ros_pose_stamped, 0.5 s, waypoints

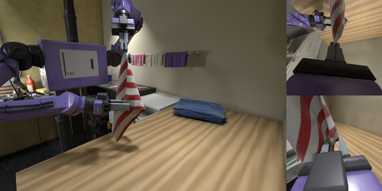R 496 23 1051, 53 84 -10, 85 -53 0, 30. L 450 58 1279, 34 -24 -91, 57 82 0, 5. Base. Camera 900 -298 1230, -67 70 -26, 72 69 1
right_pose: {position: {x: 0.4959, y: 0.0228, z: 1.0506}, orientation: {x: -0.650, y: -0.360, z: -0.585, w: 0.324}}
right_gripper: {position: 0.0303}
left_pose: {position: {x: 0.4504, y: 0.0575, z: 1.2790}, orientation: {x: 0.293, y: 0.932, z: -0.066, w: 0.205}}
left_gripper: {position: 0.0055}
base: {forward: 0.0000, left: 0.0000, turn_left: 0.000}

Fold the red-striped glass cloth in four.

right_pose: {position: {x: 0.4959, y: 0.0228, z: 1.0508}, orientation: {x: -0.650, y: -0.360, z: -0.585, w: 0.324}}
left_pose: {position: {x: 0.4505, y: 0.0576, z: 1.2790}, orientation: {x: 0.293, y: 0.932, z: -0.066, w: 0.205}}
left_gripper: {position: 0.0000}
base: {forward: -0.0001, left: 0.0000, turn_left: 0.000}
